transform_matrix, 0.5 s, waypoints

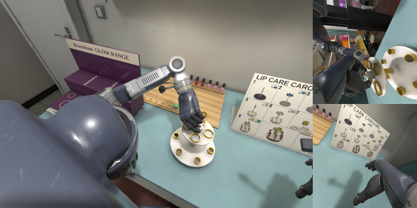R 479 -116 195, 0 0 -100, 100 0 0, 96, tips 15 -12 123, 21 106 124, 4 106 125, -13 107 122, -28 104 102. L 396 191 184, 34 -61 -71, 87 50 -1, 17, tips 14 -24 124, 15 -67 125, 7 -45 63, -10 -42 56, -22 -42 51. Base. Head 51 46. Camera 85 64 606, 44 54 -72, 77 -63 0
right matrix: 0.000 1.000 -0.003 0.479 1.000 0.000 -0.002 -0.116 -0.002 -0.003 -1.000 0.195; gripper: 0.096; thumb: 0.015 -0.012 0.123; index: 0.021 0.106 0.124; middle: 0.004 0.106 0.125; ring: -0.013 0.107 0.122; little: -0.028 0.104 0.102
left matrix: -0.361 0.868 0.342 0.396 0.615 0.497 -0.613 0.191 -0.701 -0.011 -0.713 0.184; gripper: 0.017; thumb: 0.014 -0.024 0.124; index: 0.015 -0.067 0.125; middle: 0.007 -0.045 0.063; ring: -0.010 -0.042 0.056; little: -0.022 -0.042 0.051
base: 0.000 0.000 0.000
head: 0.883 0.797

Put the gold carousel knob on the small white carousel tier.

right matrix: 0.000 1.000 -0.001 0.479 1.000 0.000 -0.001 -0.116 -0.001 -0.001 -1.000 0.195
left matrix: -0.591 0.672 0.447 0.436 0.528 0.741 -0.416 0.206 -0.610 -0.010 -0.792 0.224; gripper: 0.025; thumb: 0.014 -0.019 0.124; index: 0.015 -0.074 0.125; middle: 0.006 -0.044 0.073; ring: -0.010 -0.041 0.063; little: -0.021 -0.038 0.057
